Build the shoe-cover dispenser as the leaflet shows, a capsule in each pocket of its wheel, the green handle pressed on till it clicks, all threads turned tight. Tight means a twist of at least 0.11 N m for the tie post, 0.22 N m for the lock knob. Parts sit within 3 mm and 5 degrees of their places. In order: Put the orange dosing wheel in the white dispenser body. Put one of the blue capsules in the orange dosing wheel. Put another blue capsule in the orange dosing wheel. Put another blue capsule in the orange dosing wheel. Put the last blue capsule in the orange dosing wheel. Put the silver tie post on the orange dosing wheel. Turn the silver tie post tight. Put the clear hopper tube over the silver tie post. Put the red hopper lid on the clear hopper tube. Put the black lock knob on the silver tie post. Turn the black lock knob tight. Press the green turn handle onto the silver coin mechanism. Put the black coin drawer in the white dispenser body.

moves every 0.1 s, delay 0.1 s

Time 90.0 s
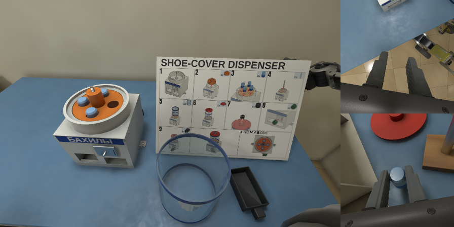C544 R581596374427564526535502594025e613536293 L424535282512598513573500432030e378505220 E480544

R483450504495489502500
R477452508496492502500
R471455512
R466460515
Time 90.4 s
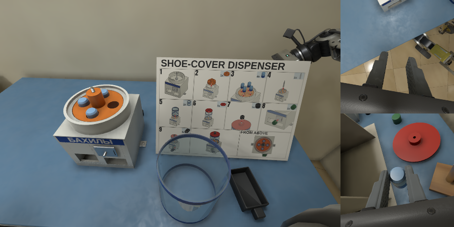C544 R574576376422562510520510598025e608532299 L424535282512598513573500432030e378505220 E480544

R462464515501501500500
R459466511502502500500
R458466504502503500500e498485501
R458466496501503500500
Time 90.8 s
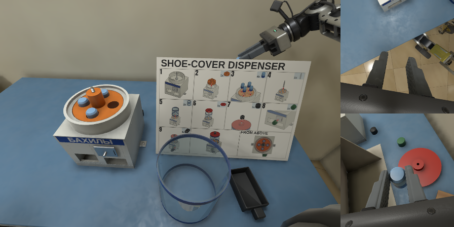C544 R559560381422562510520509597025e604527304 L424535282512598513573500432030e378505220 E480544

R458467491501503500500
R459469485501503500500
R460470480502503501500
R461471476
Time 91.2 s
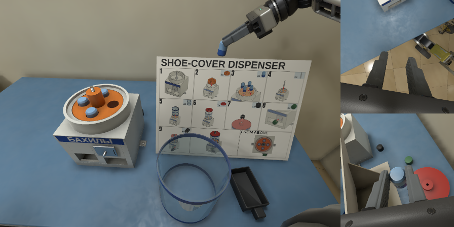C544 R539544377423562515525507596025e606521301 L424534282512598513573500432030e378505220 E480544

R461473473501502500500
R459478472501502500500
R458482471501502500500
R456488471500502500500e495488502
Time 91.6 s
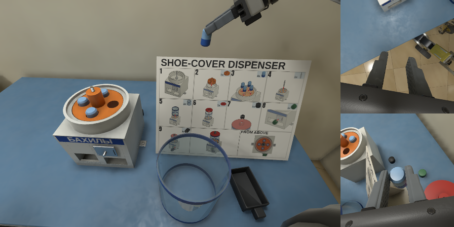C544 R524534367424562519528505596025e606518300 L424534282512598513573500432030e378505220 E480544

R455493471500502500500e492485504
R454499472501502500500
R455504472501502500500
R455509473500502499500
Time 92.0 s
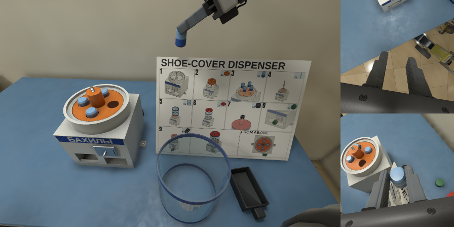C544 R505531355425562522531504595025e603513302 L424535282512598513573500432030e378505220 E480544

R455513474500502499500
R455517475501502499500e474481513
R456520476501502499500e470479513
R457522476500502499500e465479513
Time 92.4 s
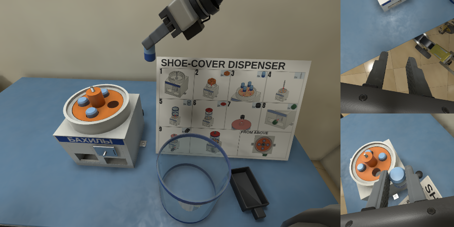C544 R483537343427563525534502594025e590504309 L424535282512598513573500432030e378505220 E480544

R458524477500502499500
R463526480501503499500
R469527483501503499500
R479525489501503500500
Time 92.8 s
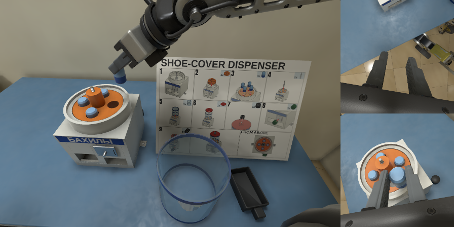C544 R468546334429564528537501593025e578499313 L424535282512598513573500432030e378505220 E480544

R489522494500503500500
R496518498
R499514499e496506504
R500508500e499503502
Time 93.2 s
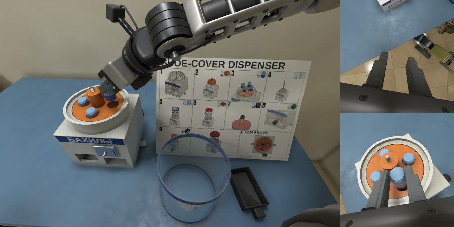C544 R461557331430564531540500592025e569501317 L424535282512598513573500432030e378505220 E480544

Re500502501
hold
hold
hold
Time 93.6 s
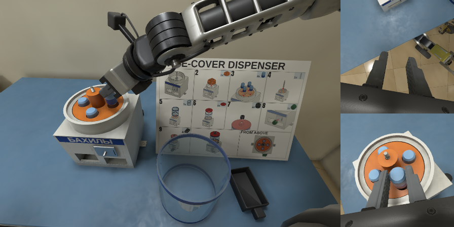C544 R461558331430564531540500592025e569502317 L424535282512598513573500432030e378505220 E480544

hold
R500504500
R500508500501500500500
R501511500
R501512500e499507503
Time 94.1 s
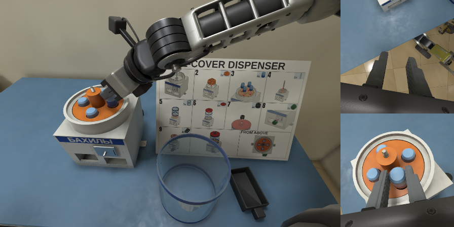C544 R461561331430564531540499592025e569504318 L424535282512598513573500432030e378505220 E480544

R500513500e498506503
R499513499
R500511500
R500510500
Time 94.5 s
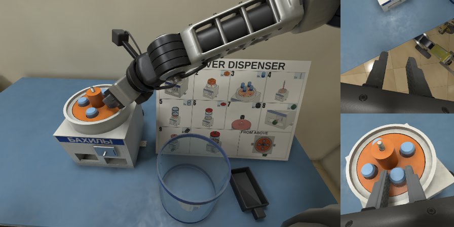C544 R461566331430564531540500592025e568506319 L424535282512598513573500432030e378505220 E480544

hold
R500502500
hold
hold
R500501500500500500511
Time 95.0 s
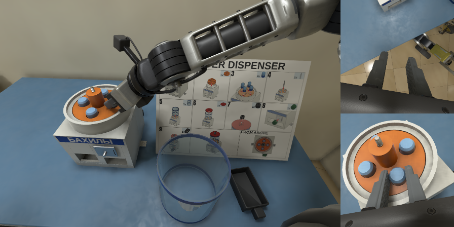C544 R461567331430564531540499592025e568509320 L424535282512598513573500432030e378505220 E480544

hold
hold
hold
R500495500
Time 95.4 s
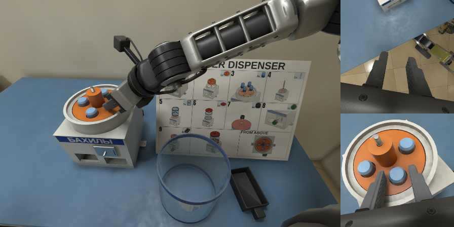C544 R461568331430564531540499592036e568509320 L424535282512598513573500432030e378505220 E480544

R500486500499501499500
R504481502498505498500e500481493
R511482506497510495500e499477491
R521482511496515493506e505477489
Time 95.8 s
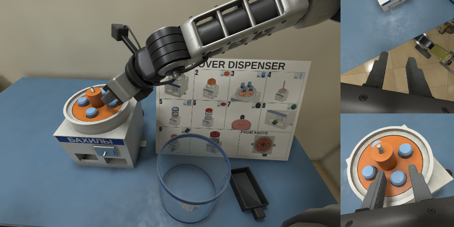C544 R463562332433566533545500589036e568505319 L424535282512598513573500432030e378505220 E480544

R531478516496517493500e514479486
R539474519496517495500e524484483
R544473522497517495500e529489483
R546473523497516496500e530493483
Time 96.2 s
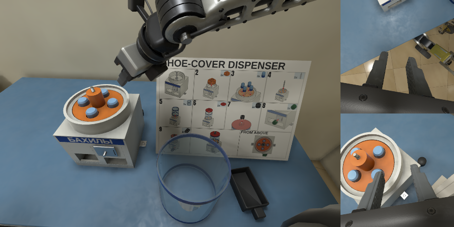C544 R477552339448573544565501576042e574496313 L424535282512598513573500432030e378505220 E480544

R547474524497515496500e530496483
R548477525497514496500e528500484
R549480526497515496500e525502486
R550485528497516497500e521504488
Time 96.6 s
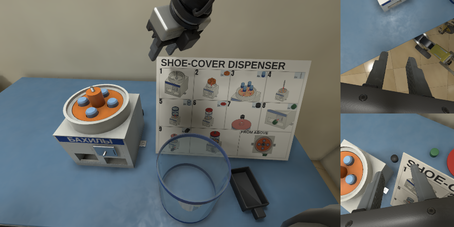C544 R497542349462578550580500560042e586495306 L424534282512598513573500432030e378505220 E480544

R550491529496517497500e517505491
R549500530495518497500e513507494
R547509531495519497500e508507498
R545517532495519497500
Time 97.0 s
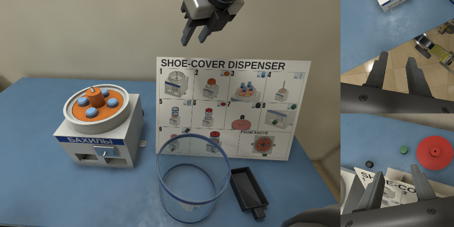C544 R518539361478583552592500538042e594497302 L424535282512598513573500432030e378505220 E480544

R544522531494518498500
R544523531494518499500e504518507
R544521531494518499500
R545519530494517499500
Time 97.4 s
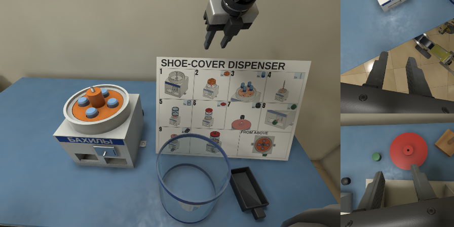C544 R539549376496588547600500509042e597504304 L424535282512598513573500432030e378505220 E480544

R545516530495516499500
R546514530495515500500
R546513530495515500500
R546512529495516501500
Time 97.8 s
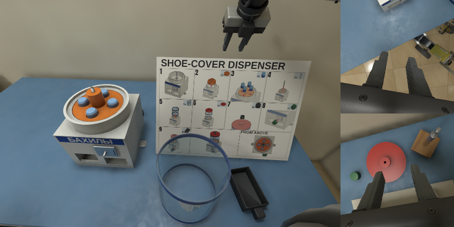C544 R559556388506592539599500486042e595508307 L424535282512598513573500432030e378505220 E480544

R545513528495517501500
R540514525495517501500
R533515520495518502500
R523514514496517502500
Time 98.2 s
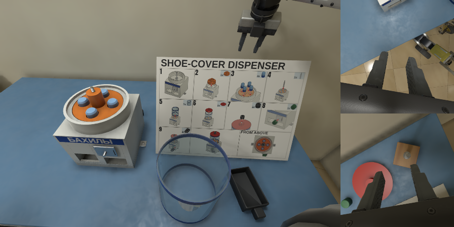C544 R574561398511595530594500465042e590511311 L424535282512598513573500432030e378505220 E480544

R514513508496515502500
R507510504497511501500
R503507502498508501500
R501504501499505501500
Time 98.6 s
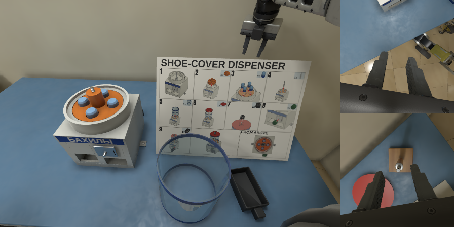C544 R580566401514596522584500446042e582515317 L424535282512598513573500432030e378505220 E480544

hold
hold
hold
R501509500
R501519500
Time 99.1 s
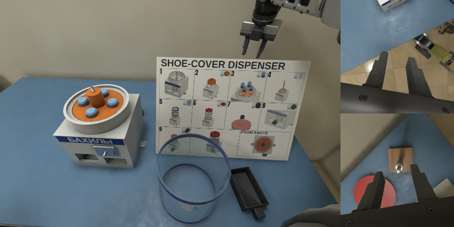C544 R580567401514597522583500444042e581516318 L424535282512598513573500432030e378505220 E480544

R501526500
R500528500
R499529500
R500528500
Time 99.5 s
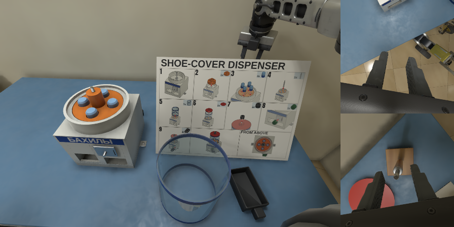C544 R581576401514597522583500444042e582519318 L424535282512598513573500432030e378505220 E480544

R500523500
R500518500
R500514500
R500511500
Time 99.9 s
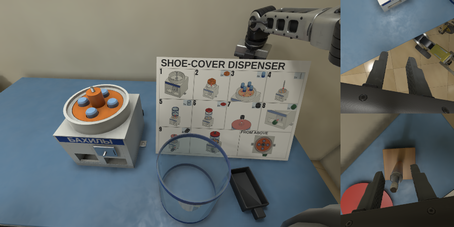C544 R581587401514597522583500445042e582524318 L424535282512598513573500432030e378505220 E480544

R500507500
hold
hold
R500500500500500500460
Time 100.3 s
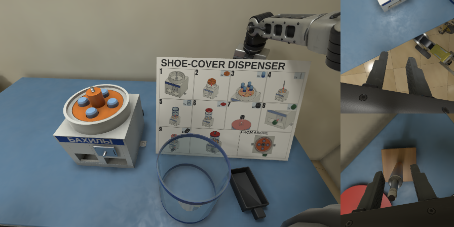C544 R581590401514597522583500444042e582525319 L424535282512598513573500432030e378505220 E480544

R500500500500500500460
R500500500500500500463
hold
hold
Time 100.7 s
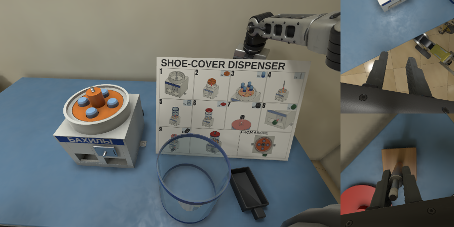C544 R580590401514597522583500445017e582525319 L424535282512598513573500432030e378505220 E480544

hold
R500490500
R499479500500499500500
R497472499500495499500
R492471497500489499500
